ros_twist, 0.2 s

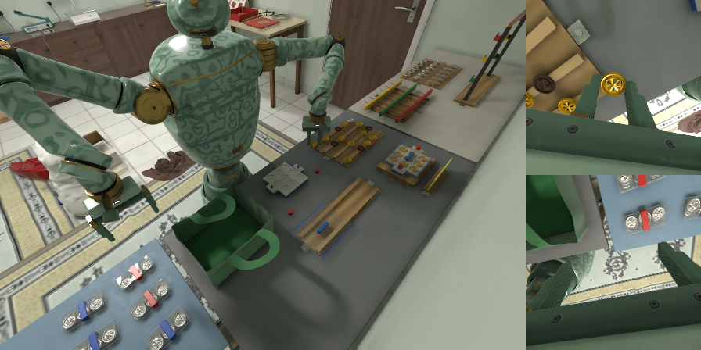R 309 -455 216, 0 0 -100, 0 -100 0, 110. L 330 283 50, 0 0 -100, -73 -68 0, 32. Base. Camera 811 -423 741, -53 44 -73, 68 73 -6

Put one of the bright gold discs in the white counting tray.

right_twist: {linear: {x: 0.000, y: 0.000, z: 0.000}, angular: {x: 0.00, y: 0.00, z: 0.00}}
right_gripper: {position: 0.110}
left_twist: {linear: {x: 0.026, y: -0.233, z: 0.007}, angular: {x: 0.01, y: 0.00, z: -0.42}}
left_gripper: {position: 0.030}
cmd_vel: {linear: {x: 0.000, y: 0.000}, angular: {z: 0.00}}
